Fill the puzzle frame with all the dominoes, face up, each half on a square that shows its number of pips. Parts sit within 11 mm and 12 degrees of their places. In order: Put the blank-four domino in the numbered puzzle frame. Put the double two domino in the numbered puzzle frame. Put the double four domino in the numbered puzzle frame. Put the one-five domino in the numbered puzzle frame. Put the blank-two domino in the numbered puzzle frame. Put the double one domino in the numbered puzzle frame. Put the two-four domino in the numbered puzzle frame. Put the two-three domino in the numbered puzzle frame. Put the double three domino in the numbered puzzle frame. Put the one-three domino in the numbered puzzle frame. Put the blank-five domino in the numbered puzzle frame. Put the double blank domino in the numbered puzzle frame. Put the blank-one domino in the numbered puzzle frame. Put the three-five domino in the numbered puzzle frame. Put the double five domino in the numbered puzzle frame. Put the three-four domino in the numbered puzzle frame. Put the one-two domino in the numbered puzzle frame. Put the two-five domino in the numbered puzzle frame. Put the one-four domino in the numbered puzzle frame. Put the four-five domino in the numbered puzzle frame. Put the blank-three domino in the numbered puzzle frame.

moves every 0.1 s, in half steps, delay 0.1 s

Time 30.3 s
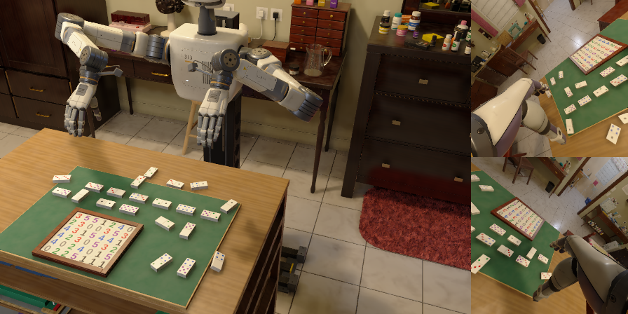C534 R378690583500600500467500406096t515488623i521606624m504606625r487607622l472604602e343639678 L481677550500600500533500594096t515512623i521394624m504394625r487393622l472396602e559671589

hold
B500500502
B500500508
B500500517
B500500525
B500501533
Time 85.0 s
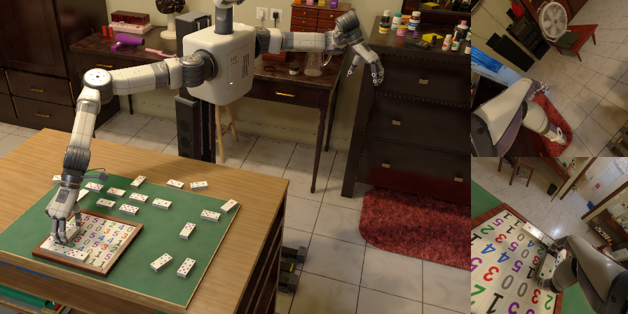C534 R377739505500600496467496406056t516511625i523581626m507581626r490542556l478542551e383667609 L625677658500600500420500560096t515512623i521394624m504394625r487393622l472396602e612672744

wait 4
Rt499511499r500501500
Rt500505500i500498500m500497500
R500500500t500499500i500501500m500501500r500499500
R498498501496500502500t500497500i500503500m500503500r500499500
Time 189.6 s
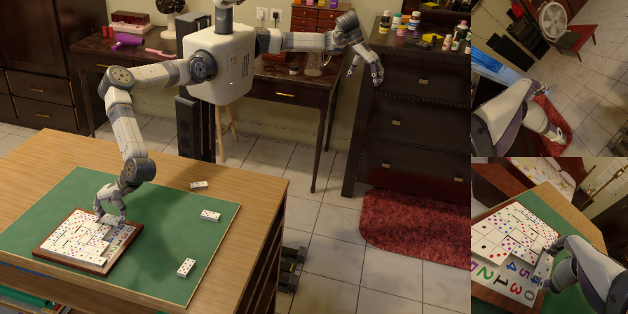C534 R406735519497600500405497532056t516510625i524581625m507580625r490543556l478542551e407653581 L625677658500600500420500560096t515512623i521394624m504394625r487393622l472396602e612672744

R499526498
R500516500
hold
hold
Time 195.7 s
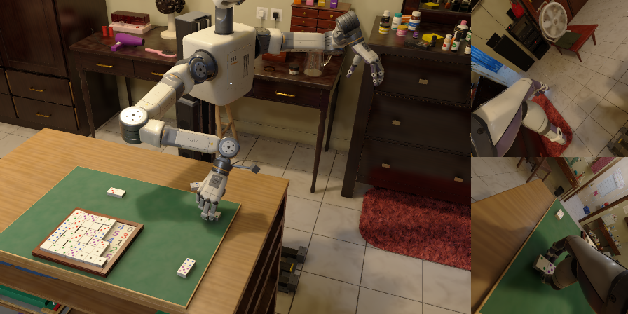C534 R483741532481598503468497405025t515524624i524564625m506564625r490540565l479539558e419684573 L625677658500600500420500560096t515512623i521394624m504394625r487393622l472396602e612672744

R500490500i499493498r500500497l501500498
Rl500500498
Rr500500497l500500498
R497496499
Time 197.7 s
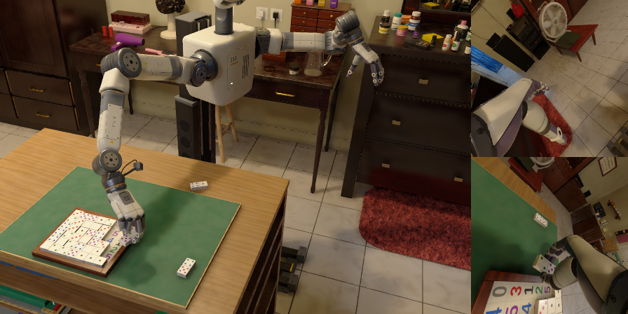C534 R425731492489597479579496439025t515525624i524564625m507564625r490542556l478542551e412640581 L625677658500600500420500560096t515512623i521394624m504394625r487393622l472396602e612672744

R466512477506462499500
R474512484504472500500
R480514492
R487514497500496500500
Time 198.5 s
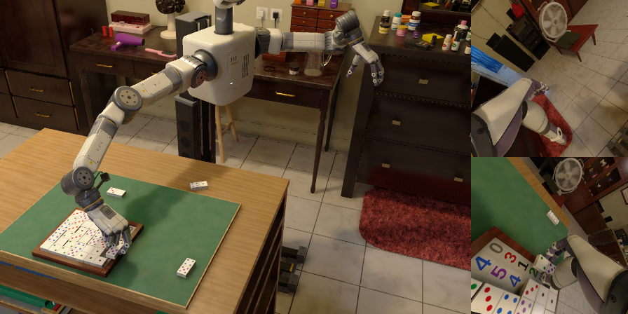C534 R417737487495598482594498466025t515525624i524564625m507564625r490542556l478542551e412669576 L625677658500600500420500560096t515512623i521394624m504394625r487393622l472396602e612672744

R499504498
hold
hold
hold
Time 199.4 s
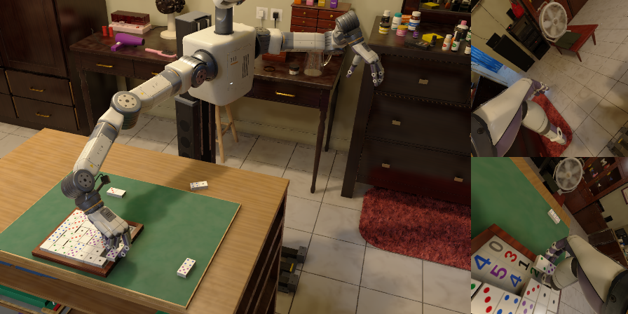C534 R416738486495598483594499466027t514523624i524564625m506565625r490543556l478542551e412673576 L625677658500600500420500560096t515512623i521394624m504394625r487393622l472396602e612672744

R502492504511500537500t501493500i500511500m500510500r500499502l500499501
R497488504511500537500t501497500i500508500m500507500r500498506l501498505
R479492508507500523500r500499504
R467498510r500497504l501498504
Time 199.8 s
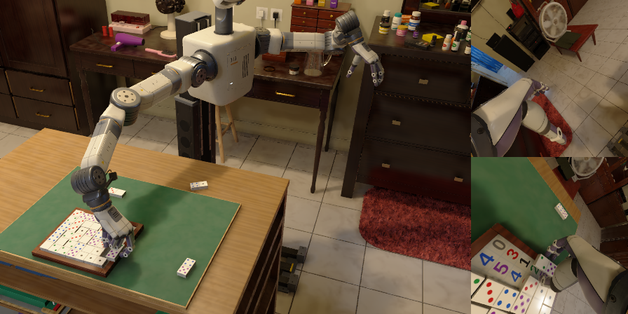C534 R416737487474596490592521467043t515517624i524575625m506575625r490542558l478540553e412669576 L625677658500600500420500560096t515512623i521394624m504394625r487393622l472396602e612672744

R469500509i499500500r500498504l501499503
R480500505
R490500503l500500502
R496496502r500501501
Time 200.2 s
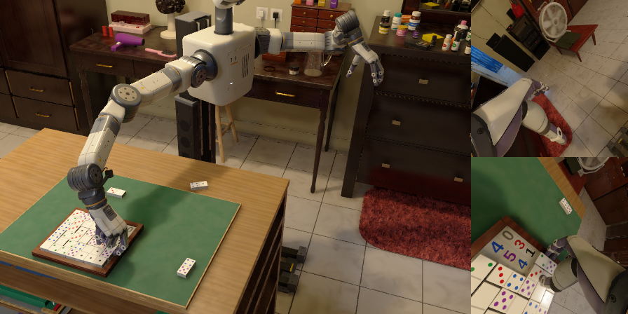C534 R410737489471595491591525467043t515518624i524576625m506575625r490539564l479539557e412666576 L625677658500600500420500561096t515512623i521394624m504394625r487393622l472396602e612672744

R500486500r500501501l500500501
R508474503499498498500r500501501l500501501e496474504
R514470515498496496500e491446509
R526470534499492494500r500500501l500500501e491416518
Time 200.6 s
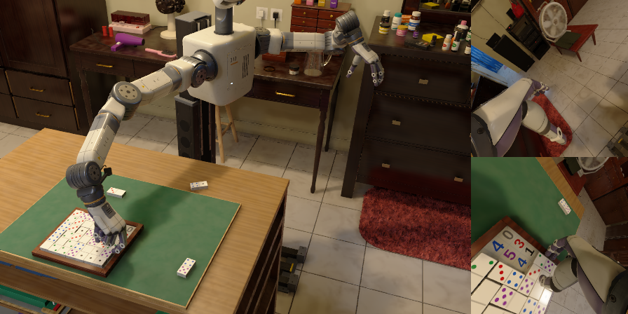C534 R410734489471595491591524467043t515518624i523576625m506575625r490540565l479539559e412663576 L625677658500600500420500560096t515512623i521394624m504394625r487393622l472396602e612672744

R537482562502488490500e488402530
R551490584503486487500
R557494597504484485500
R565496604504482485500
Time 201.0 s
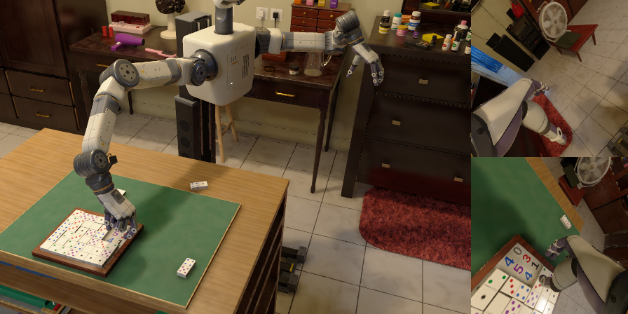C534 R418730500478597489595519474043t515518624i523576625m506575625r490540566l478539560e409645582 L626677658500600500420500560096t515512623i521394624m504394625r487393622l472396602e612672744

R568496607505480484500
R571496608505478484500
R573498607506478486500
R572498605507480488500
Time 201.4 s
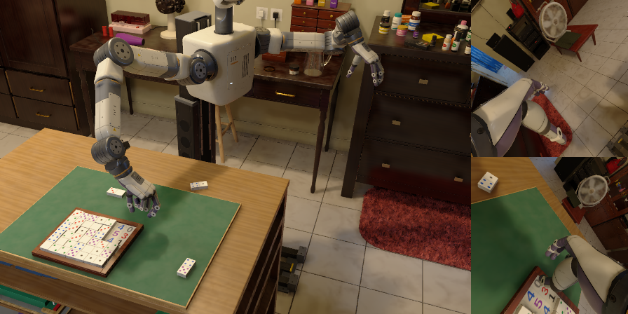C534 R432729522490599489599509488043t515518624i523576625m506575625r490540566l478539560e404632592 L625677658500600500420500560096t515512623i521394624m504394625r487393622l472396602e612672744

R571500603506480490500
R572502605507478492500
R572502605508478494500e494484523
R572502605508480494500
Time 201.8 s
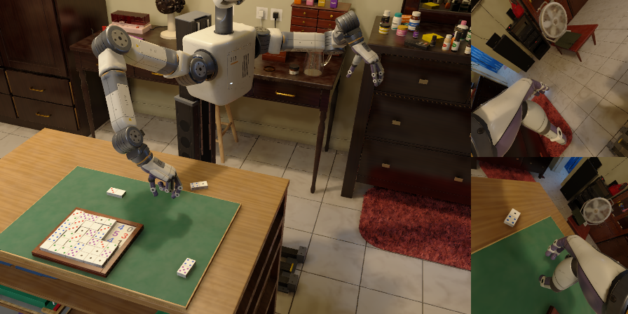C534 R447729544498600492600502502043t515518624i523576625m506575625r490540566l478539560e402626599 L625677658500600500420500560096t515512623i521394624m504394625r487393622l472396602e612672744

R574504604509480496500
R571510603507480496500
R562536590508482498500
R549562572506486499500
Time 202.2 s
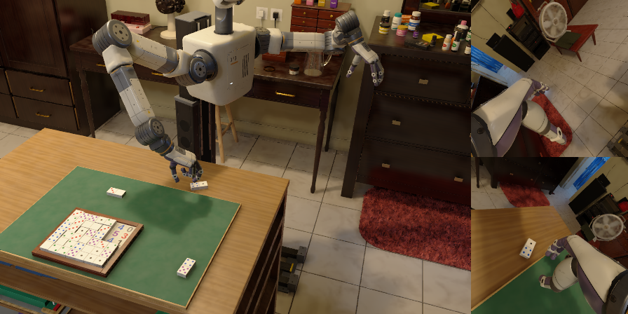C534 R462730566501600497599499517043t515518624i523576625m506575625r490540566l478539560e403622601 L625677658500600500420500560096t515512623i521394624m504394625r487393622l472396602e612672744

R532562547504492500500
R518540527502496499500
R508516512
hold
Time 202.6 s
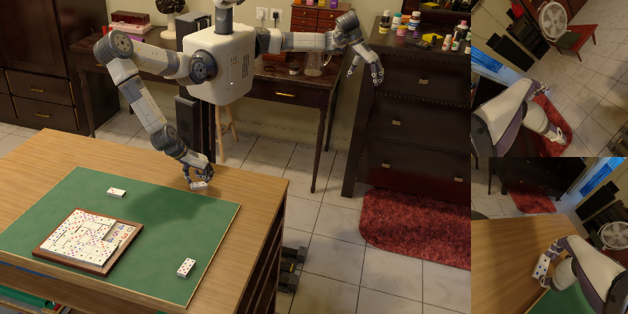C534 R469741577502600500597498523043t515518624i523576625m506575625r490540566l478539560e405629594 L625677658500600500420500560096t515512623i521394624m504394625r487393622l472396602e612672744

hold
R500500500
Rt500495500i500505500m500505500
Rt500485500i500515500m500516500
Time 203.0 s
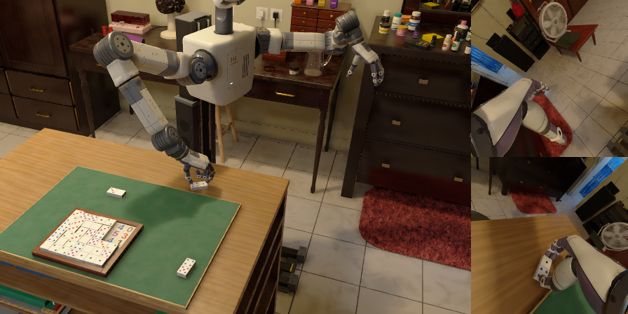C534 R470742578502600500597498524043t515518624i523576625m506575625r490540566l478539560e405629594 L625677658500600500420500560096t515512623i521394624m504394625r487393622l472396602e612672744

R500500500
Rm500509500
R501502497
hold
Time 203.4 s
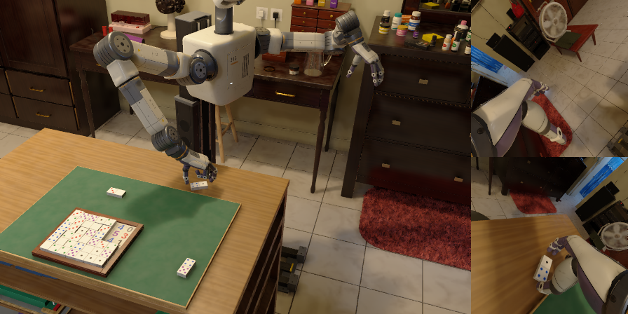C534 R470742578502600500597498524072t515504624i523590625m506591625r490540566l478539560e405629594 L625677658500600500420500560096t515512623i521394624m504394625r487393622l472396602e612672744

R500502500
R501510502
R501520502
R500522500
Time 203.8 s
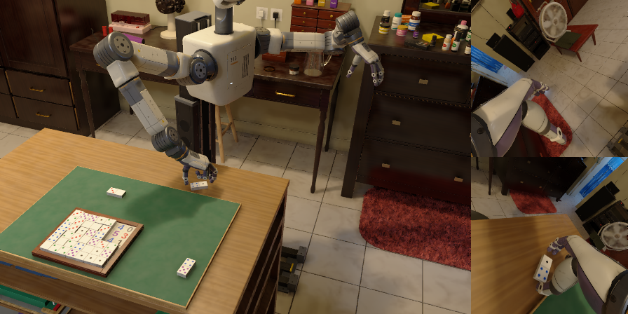C534 R470742578502600500597498524073t515503624i523590625m506591625r490540566l478539560e405630593 L625677658500600500420500560096t515512623i521394624m504394625r487393622l472396602e612672744

R499514498
hold
hold
R501500502
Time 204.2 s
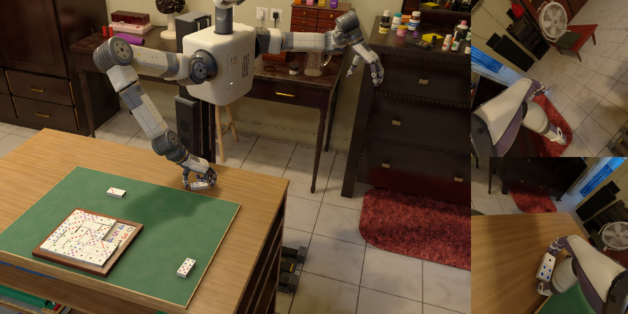C534 R470746577502600500597498524073t515503624i523590625m506591625r490540566l478539560e405632592 L625677658500600500420500560096t515512623i521394624m504394625r487393622l472396602e612672744

hold
Rt500506500i500495500m500495500
hold
Rt500506500i500495500m500495500
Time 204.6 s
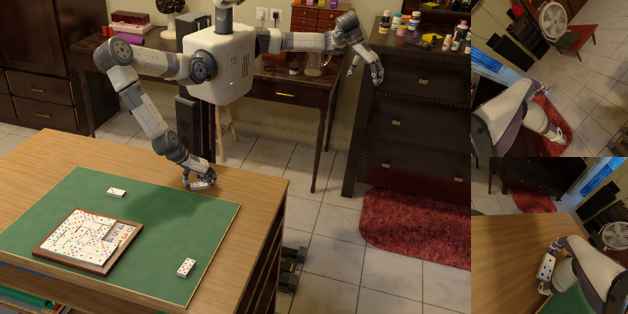C534 R470746577502600500597498524068t515506624i523588625m506588625r490540566l478539560e405632592 L625677658500600500420500560096t515512623i521394624m504394625r487393622l472396602e612672744

Rt500505500i500495500m500495500
Rt500505500i500495500m500495500
Rt500505500i500495500m500495500
Rt500501500i500499500m500499500
Rt500506500i500498500m500498499r500500499l501500499
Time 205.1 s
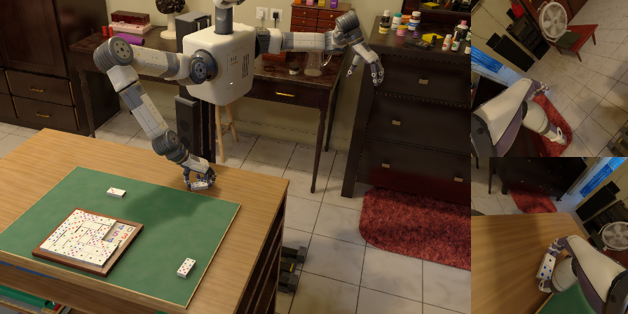C534 R470746577502600500597498524058t515510624i524582625m506582626r490540566l478539560e405632592 L625677658500600500420500560096t515512623i521394624m504394625r487393622l472396602e612672744

Rt501511500i500496500m500496499r500500497l501500497
Rt501513499i500495500m500495499
R500498500r500500497l501500497
R500484500i499493499m500494499r500500497l501501497
R501468502r500500497
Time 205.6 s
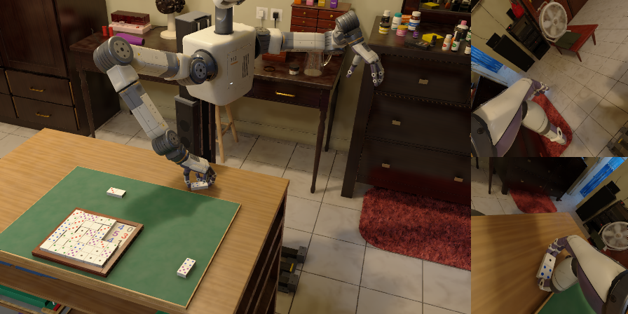C534 R470745577502600500597498524056t515512624i524583626m506582625r490540563l479539556e405632592 L625677658500600500420500560096t515512623i521394624m504394625r487393622l472396602e612672744

R501470502r500500497l500500498
Rt500512499i500494500r500501497l500500498
hold
hold
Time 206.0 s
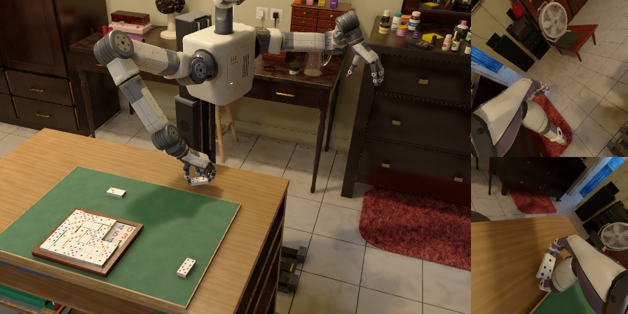C534 R470741578502600500597498524056t515511624i524582625m506582625r490540559l479540553e405628594 L625677658500600500420500560096t515512623i521394624m504394625r487393622l472396602e612672744

Rt501512499r500501498l500501499
R499496498
R494470487500502500500
R483442470500506500500r499501499l500501499
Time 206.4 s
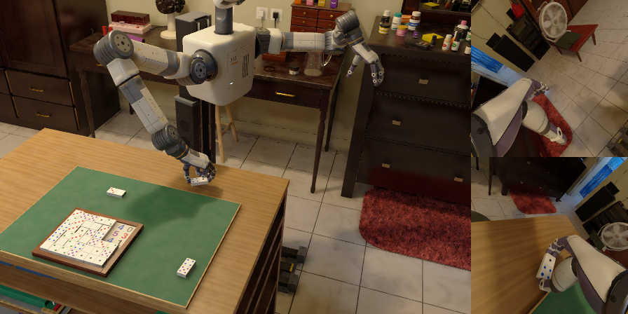C534 R470740577502600501597498524056t515511624i524582625m506582625r490541557l479541552e405628594 L625677658500600500420500560096t515512623i521394624m504394625r487393622l472396602e612672744

R464446440500512500500e490474534
R443472412502518499500e486502516
R432492393502522499500e487520497
R431498387502522499500e492522488
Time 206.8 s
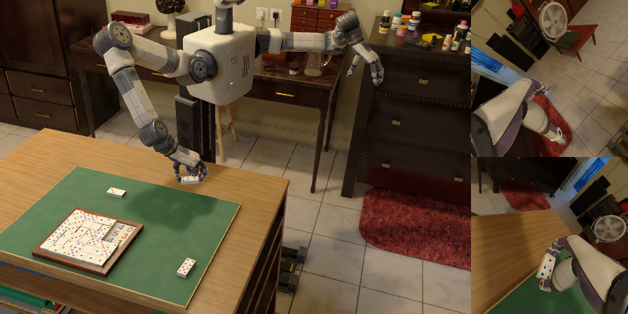C534 R461731564502600501599498514056t515511624i524582625m506582625r490542556l478541551e403624600 L626678659500600500420500560096t515512623i521394624m504394625r487393622l472396602e612672744

R434498388500522500500e497528479
R433496391500522500500
R433498391500522500500
R433500391501522502500
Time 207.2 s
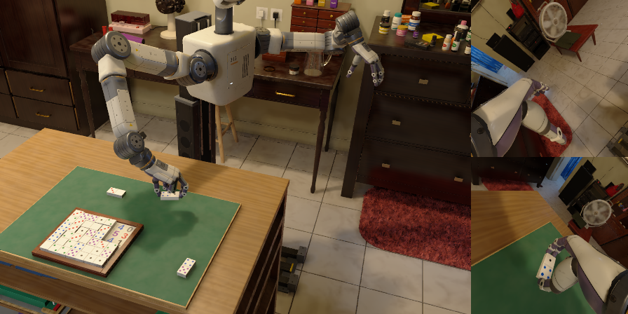C534 R447730541503600501600497498056t515511624i524582625m506582625r490542556l478541551e402630596 L625677658500600500420500560096t515512623i521394624m504394625r487393622l472396602e612672744

R433504391499524503500
R432504389498524501500
R433506391500522500500
R433506391500522500500
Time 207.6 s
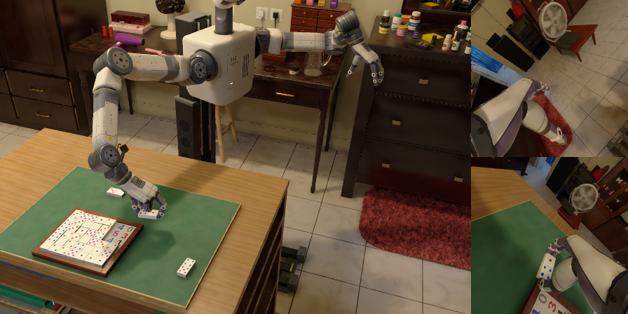C534 R433731518503600501598497482056t515511624i524582625m506582625r490542556l478541551e404640588 L625677658500600500420500561096t515512623i521394624m504394625r487393622l472396602e612672744

R442510406498520501500
R454512425498516501500
R471514450499510503500
R481514471499506503500
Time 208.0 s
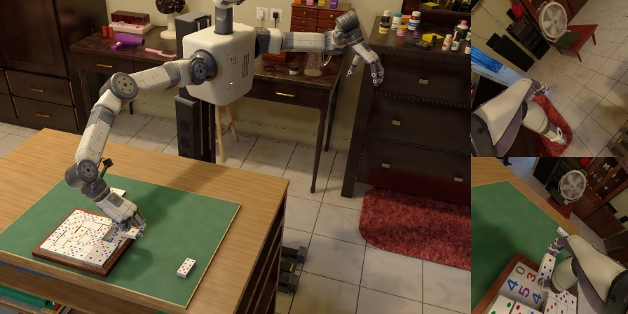C534 R422733500504600501595497470056t515511624i524582625m506582625r490542556l478541551e408657579 L625677658500600500420500560096t515512623i521394624m504394625r487393622l472396602e612672744

R491510487
hold
hold
hold
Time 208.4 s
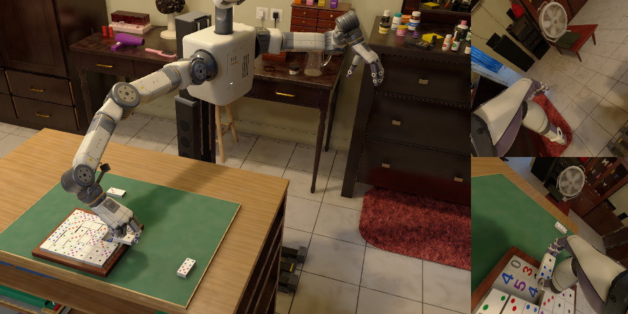C534 R420735497503600501595497468056t515511624i524582625m506582625r490542556l478541551e410665577 L625677658500600500420500560096t515512623i521394624m504394625r487393622l472396602e612672744

R499504498
R498512496499502498500
R498518496
R499518498
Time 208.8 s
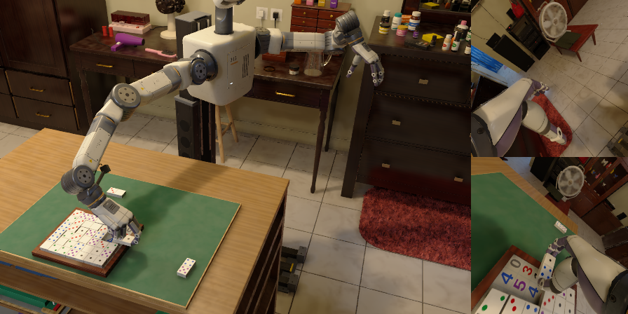C534 R420736497504600500594497467056t515511624i524582625m506582625r490542556l478541551e410666577 L625677658500600500420500560096t515512623i521394624m504394625r487393622l472396602e612672744

R499512498
R499508498
hold
hold
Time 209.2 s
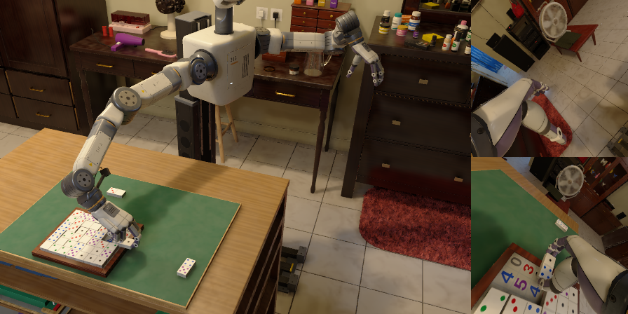C534 R420738497504600500594496467056t515511624i524582625m506582625r490542556l478541551e411669576 L625677658500600500420500560096t515512623i521394624m504394625r487393622l472396602e612672744

hold
Rt501509500i499495500m500496500r500501499
R500502500t500503500i500498500m500499500r500501500
R502502499501498502500t500499500i500501500m500501500r500499500
R502500499504498507500t500497500i500503500m500503500r500499500
R504496498508500521500t500495500i500505500m500505500
R500492500511502532500t500495500i500505500m500505500r500500503l500500503
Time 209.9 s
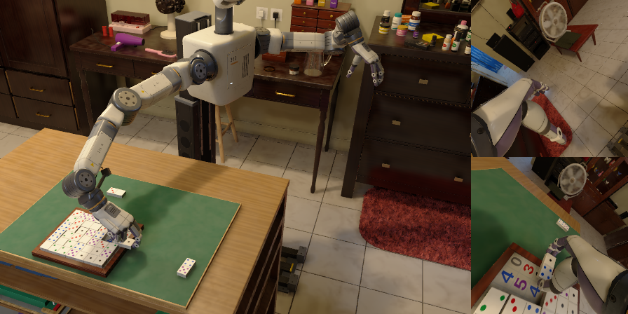C534 R420739497500600502595501468061t515509624i524584625m506584625r490542556l478541551e411670576 L625677658500600500420500560096t515512623i521394624m504394625r487393622l472396602e612672744

R477490507508500525500t500497500r500499504l500499503
R454494516504500512500r500499507l501497504
R448498517l501498504
R461500512r500500504l500500503
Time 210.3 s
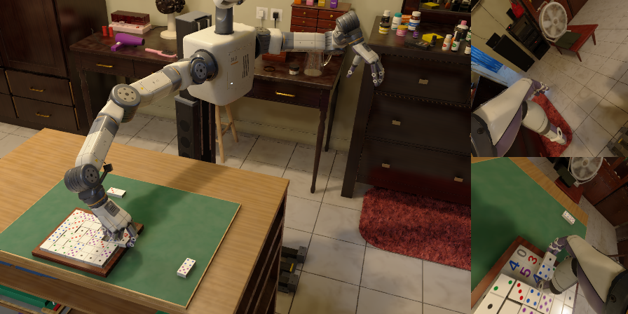C534 R414737499486599507593516468069t515505624i524588625m506588625r490540562l478539555e411667576 L626678658500600500420500560096t515512623i521394624m504394625r487393622l472396602e612672744

R478500506r500500502l500501503
R490500503r500500502l500500502
R500488500
R503474501
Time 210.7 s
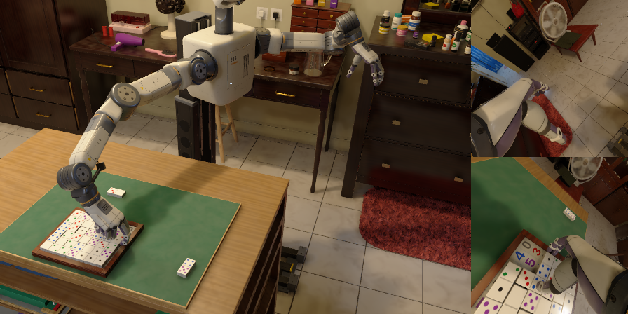C534 R410737500486599507593516468069t515505624i524588625m506589625r490540565l478539559e410666577 L625677658500600500420500560096t515512623i521394624m504394625r487393622l472396602e612672744

R503452501l501500501
R500442500
R502458499
R500484500
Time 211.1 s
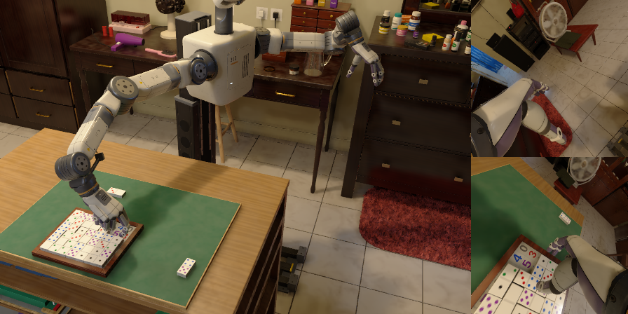C534 R410727500486599507593516468069t515505624i524588625m506589625r490540566l479539560e409660578 L625677658500600500420500560096t515512623i521394624m504394625r487393622l472396602e612672744

hold
hold
R500500500 B501500500
B509503500
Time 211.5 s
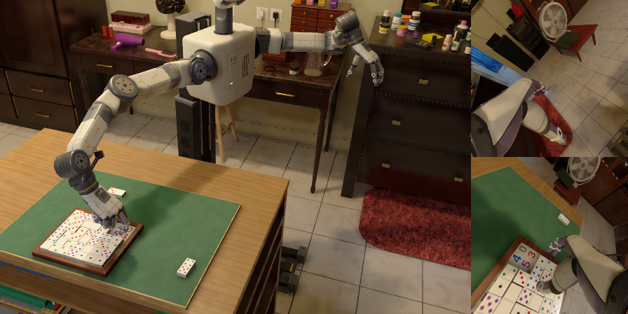C534 R410727500486599507593516468069t515505624i524588625m506589625r490540566l479539560e409659578 L625677658500600500420500560096t515512623i521394624m504394625r487393622l472396602e612672744

B523508500
B539513500
B548515500
B549516500
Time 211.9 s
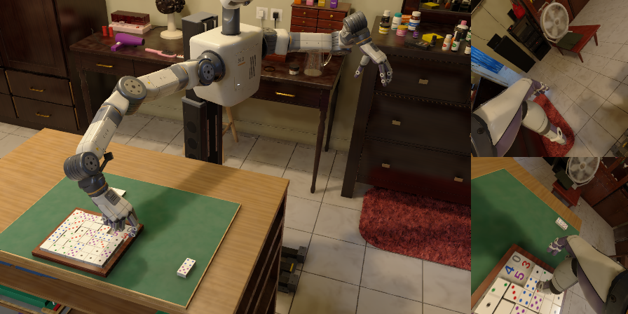C534 R420726496486599507593515468069t515505624i524588625m506589625r490540566l479539560e417659575 L636677655501600500420501560096t515512623i521394624m504394625r487393622l472396602e621672742

B541514500
B528509500
hold
hold
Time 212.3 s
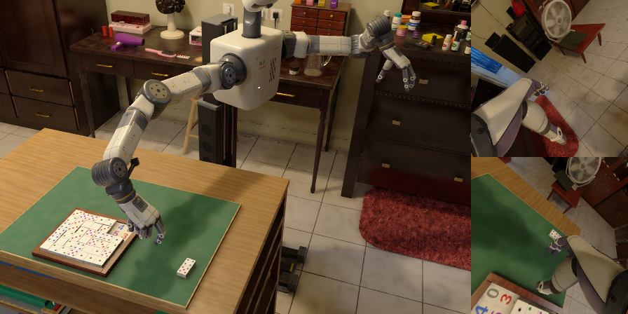C534 R438726491485599507593516468069t515505624i524588625m506589625r490540566l479539560e435659569 L653678649499600500420500560096t515512623i521394624m504394625r487393622l472396602e638672735

hold
hold
hold
hold
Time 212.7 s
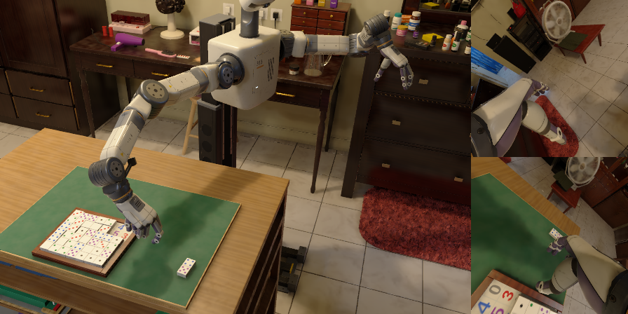C534 R435726491486599507593516468069t515505624i524588625m506589625r490540566l479539560e435659569 L651677649500600500420500561096t515512623i521394624m504394625r487393622l472396602e638672735

hold
hold
hold
hold
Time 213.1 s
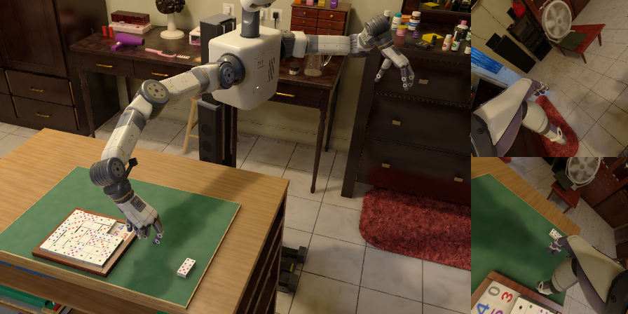C534 R436727491486599507593516468069t515505624i524588625m506589625r490540566l479539560e435659569 L651677649500600500420500560096t515512623i521394624m504394625r487393622l472396602e638672735

R504500498t500501500i500499500m500499500
R513504494498502496500t500512500i500488500m500488500
R525512488496502493500
R554524473493504486500t500505500i500495500m500494500
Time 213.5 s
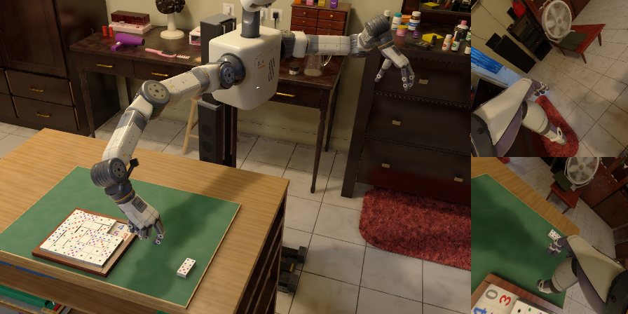C534 R438727490487599506593514467056t515511625i524581626m506582625r490540566l479539560e435660569 L651677649500600500420500560096t515512623i521394624m504394625r487393622l472396602e638672735

R583532459492506479500t500504500i500499500m500498500l500500499
R597528452491508482500i500498500m500498500l500499500
R597524452493510486500l500499500
R584522458493508490500t500503500i500497500m500497500l501500500
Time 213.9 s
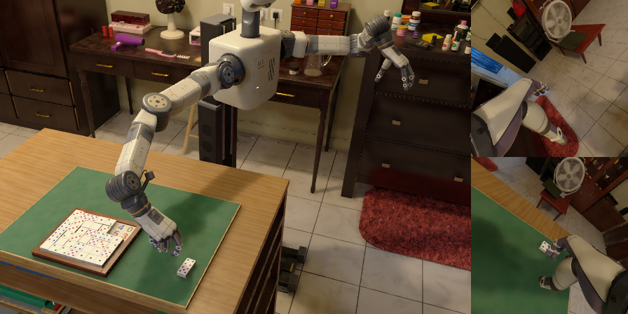C534 R455733482499600501593501462045t515517625i524577626m506577625r490540566l479539560e438669567 L651677649500600500420500560096t515512623i521394624m504394625r487393622l472396602e638672735

R566526467t500500499i500499500m500499500l500501500
R544526476497504499500t500501500
R526522485
R508512494
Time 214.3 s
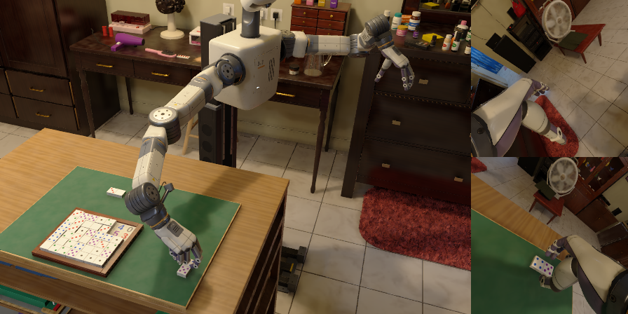C534 R467738476503600499591497459042t515518624i524575626m506575625r490540566l479539560e445679563 L651677649500600500420500560096t515512623i521394624m504394625r487393622l472396602e638672735

R502502499
hold
Rt500499500
R500504500t500505500i500494500m500495500
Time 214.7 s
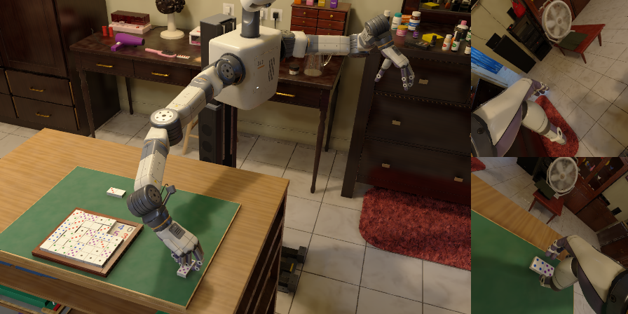C534 R468739475503600499591497459042t515519625i524575626m506575625r490540566l478539560e447680563 L651677649500600500420500560096t515512623i521394624m504394625r487393622l472396602e638672735

R500514500
R500524500t500505500i500494500m500495500
R500522500t500505500i500494500m500495500
R500512500t500504500i500494500m500495500
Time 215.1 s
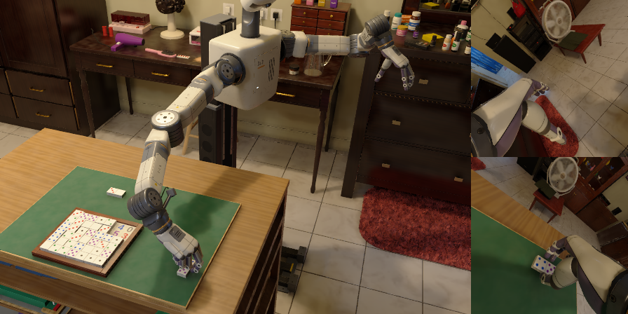C534 R468742475503600499591497459031t515523625i524569626m506570625r490540566l478539560e447682562 L651677649500600500420500560096t515512623i521394624m504394625r487393622l472396602e638672735

Rt500505500i500494500m500495500
Rt499500500i500499500m500498500
Rt500505499i499497499m500499499
R499500498t501510497i499495498m500497498r500500498l501500498
